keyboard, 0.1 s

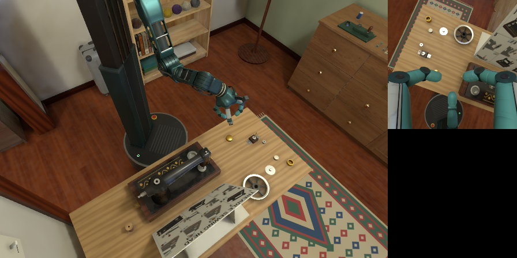R 192 818 592, 32 90 -30, -86 15 -48, 46, tips 0 -31 136, 27 15 137, -27 15 137. Base. Camera 1113, 2 84 55, 100 -3 0

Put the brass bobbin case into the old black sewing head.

> a1 B 0 0 0.9
